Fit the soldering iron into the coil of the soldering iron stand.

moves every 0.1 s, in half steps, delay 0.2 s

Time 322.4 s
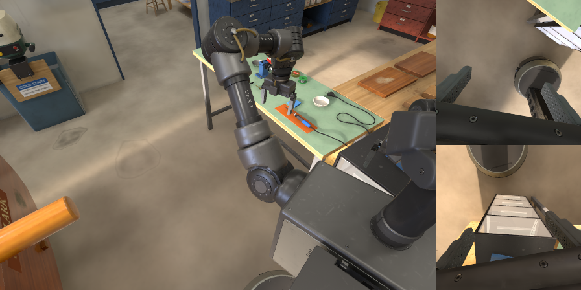C547 R608649349500600500425500566110e661574315 L546658443500600500575500434110e496573407

hold
B500500502
B502500509
B503500518
B505500527
B506500536
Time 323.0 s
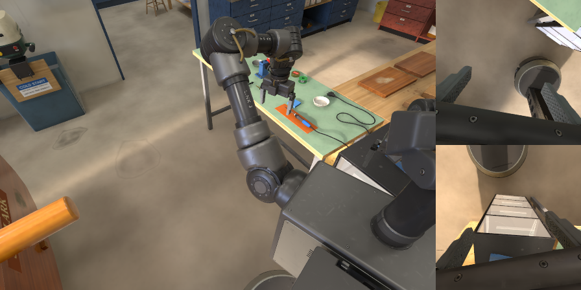C547 R607649351500600500423500564110e660574318 L541658443500600500577500436110e494572405

L496500500 B508500544
B509500551
R498500500 B511501558
B512501565
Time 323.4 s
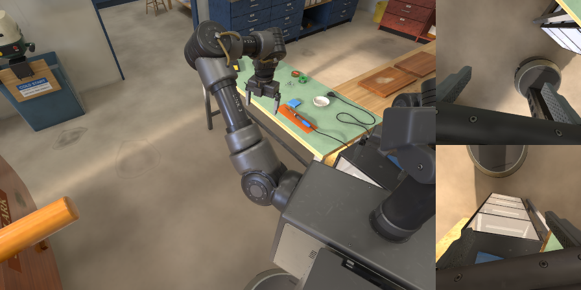C547 R599649360500600500415500553110e657574332 L522658442500600500585500447110e481573399

L498500500 B513501571
B513501574
L498500498 B514501578
B515501582
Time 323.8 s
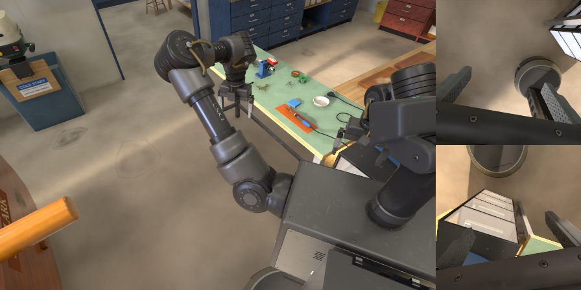C547 R588649369500600500407500537110e649574355 L497658436500600500593500463110e463573385

B515501584
B515501585
L498500499 B516501585
B516501584
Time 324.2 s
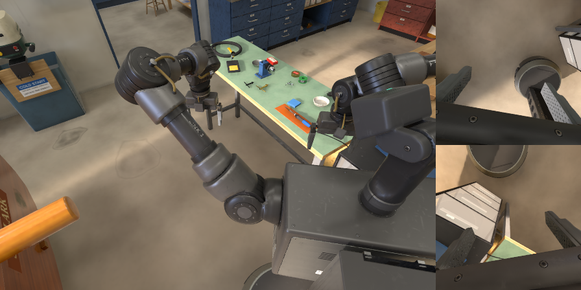C547 R571649378500600500401500513110e633574379 L466658421500600500599500487110e446573363

B515501582
B514501579
B513501575
B512501570
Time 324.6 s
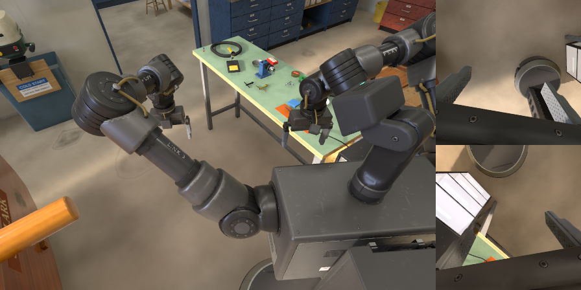C547 R551649383500600500401500489110e612574399 L440658400500600500599500511110e434573338

B512501565
L503498500 B511501559
B509501551
L503498503 B508501543
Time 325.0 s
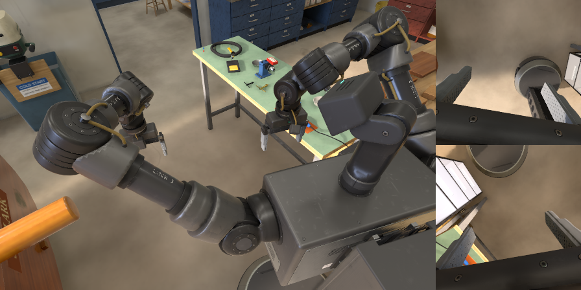C547 R536649384500600500405500470110e592574411 L423658379500600500595500530110e429573317

B507501535
B505501526
B503501517
R503500501 L504500502 B501500509
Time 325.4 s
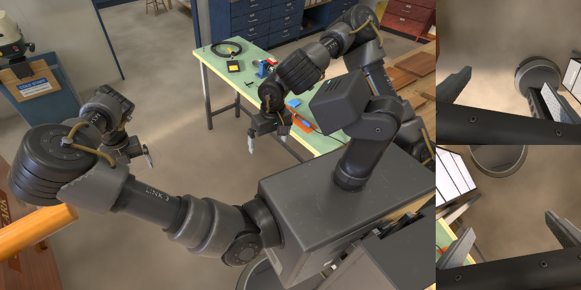C547 R527649383500600500408500460110e580574416 L416658366500600500592500540110e428573305

hold
hold
hold
hold
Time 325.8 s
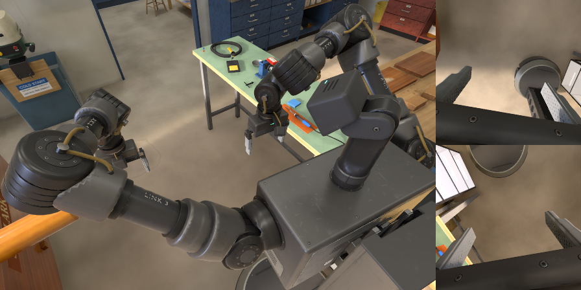C547 R526649382500600500409500459110e579574417 L415658364500600500591500541110e428572303

hold
E490500
E467501
E434501
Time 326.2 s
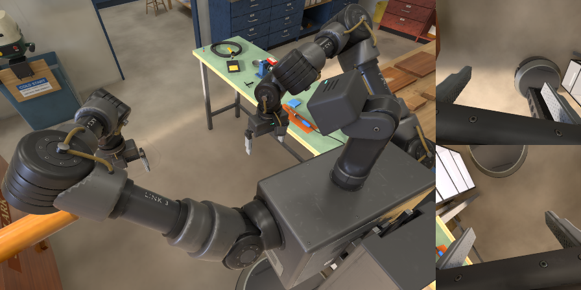C547 R526649382500600500409500459110e579574417 L415658364500600500591500541110e428572303

E400502
E373503
E356503
E351503
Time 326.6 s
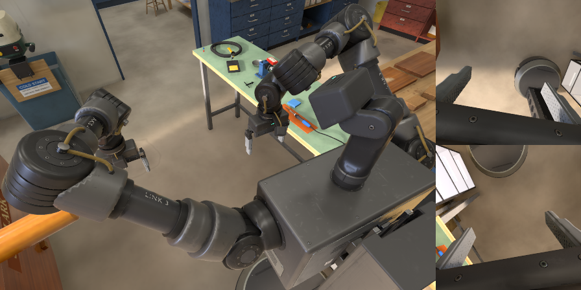C547 R526649382500600500409500459110e579574416 L415658364500600500591500541110e428572303

E358503
E378502
E408502
E444501
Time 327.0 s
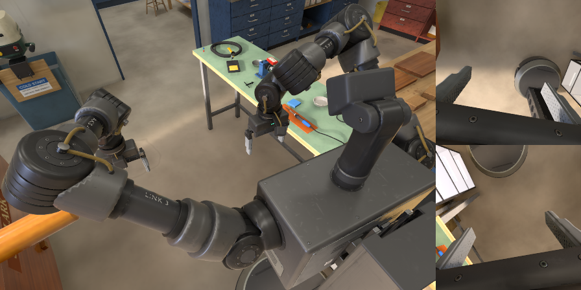C547 R526649382500600500409500459110e579574416 L415658364500600500591500541110e428572303

hold
hold
hold
hold
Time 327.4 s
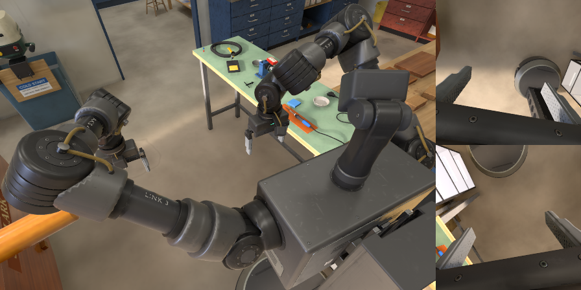C547 R526649382500600500409500459110e579574416 L415658364500600500591500541110e428572303

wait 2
R500500500500542500500e515474481
R500500500500586500500e520464472
R502498500500610500500e520466474
R502498498500610500500
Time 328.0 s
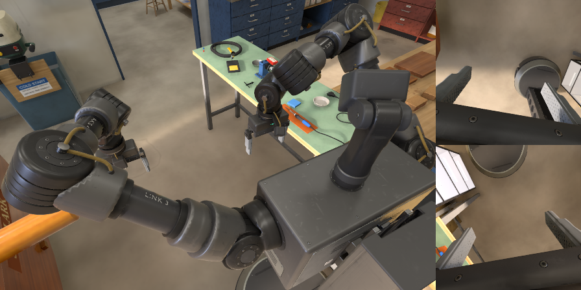C547 R526649382500600500401500485110e581570413 L415658364500600500591500541110e428572304

R500500500500610500500
R500500502500612500500e497510509
R500500502500612500500e506494497
R505502505500606502500e512492498
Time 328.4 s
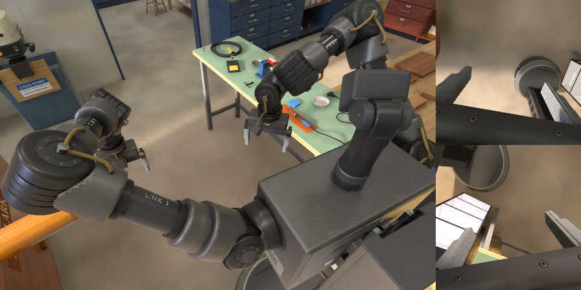C547 R526649382500600500413500549110e581569413 L415658364500600500591500541110e428573303

R523516530501580508500
R543534562505554515495
R555544584505538519500
R558546590505536519490
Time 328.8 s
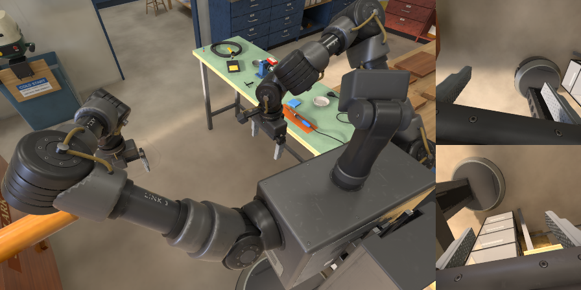C547 R530652388496600502464497593110e587571418 L415658363500600500591500541110e428573303

R559544585505536519500
R559544583507536519494e590536550
R557544584507534519500
R557544586507534517495
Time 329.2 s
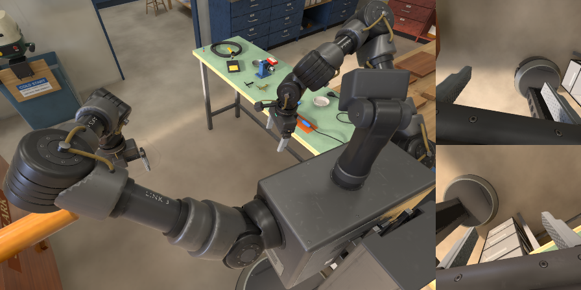C547 R540660403484599507486491599094e605578431 L415658364500600500591500541110e428572303

R559544587505536517500
R559544587505536519495
R559544587507536519500
R559542585507536519495e591550513
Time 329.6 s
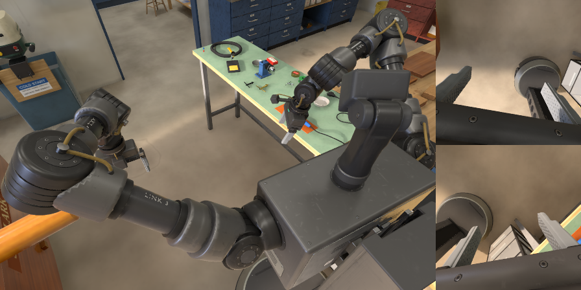C547 R551669421475595516512487598084e623589439 L415658364500600500591500541110e428572303

R559542585507536517500e592550507
R559542587507536519495e594558502
R559544587507536519500
R562542589507536519494
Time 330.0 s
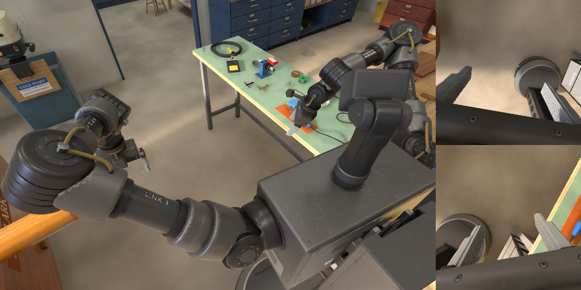C547 R563678438468591527537486592074e642601441 L415658364500600500591500541110e428573303

R561542587507536517500
R561542587507536519495
R559542587507536519500
R560542589507536519495
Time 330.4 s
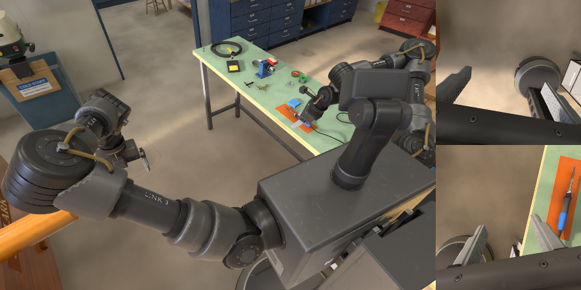C547 R575686455465585539561489579063e660616439 L415658364500600500591500541110e428572303

R559540587507534519500e562554469
R559540585507534519495e555546468
R554534576507532517500
R543528562506526513500
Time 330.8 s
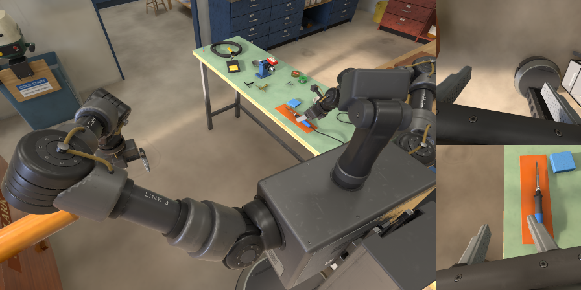C547 R587695473466579551579495561053e673627433 L415658364500600500591500541110e428573303

R525516538504514510500
hold
hold
R498498498
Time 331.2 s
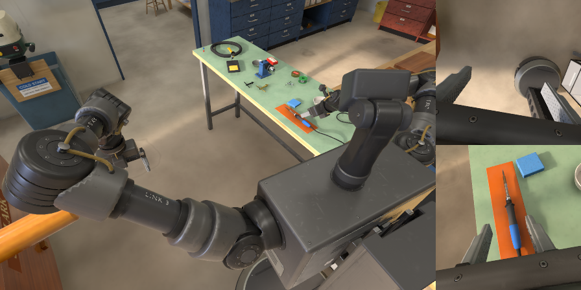C547 R595700484467575558587500549053e677632430 L415658364500600500591500541110e428572303

hold
R500500500
hold
R498500500
hold
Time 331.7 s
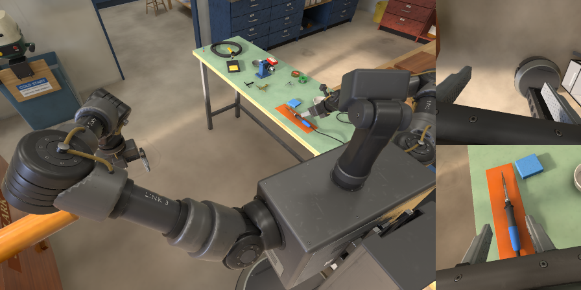C547 R595700484467574558587500549053e677632430 L415658364500600500591500541110e428572303

hold
hold
R494528513500500500493
R490554524
R490570524500500498500
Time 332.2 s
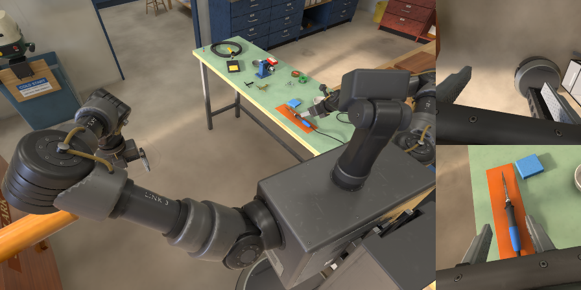C547 R595700484467574558587500549053e676632430 L415658364500600500591500541110e428572304

R493564517
R497550507
R500534500
R502516498
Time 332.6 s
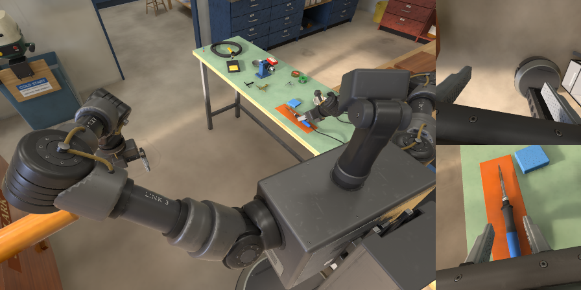C547 R593713488468575558587500549046e673638433 L415658364500600500591500541110e428572303

hold
R500504500
R500504500500500500460
R500504500500500500460
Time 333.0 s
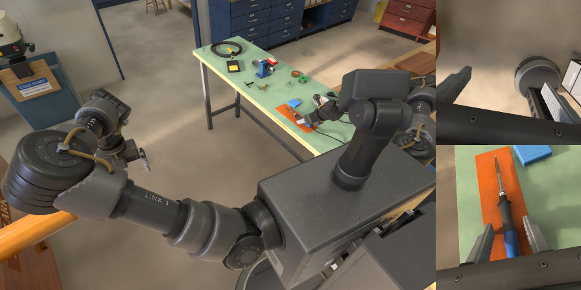C547 R593716488468574559587500549046e673640433 L415658364500600500591500541110e428572303

R500504500500500500460
R505504503500500498473
hold
R502504502
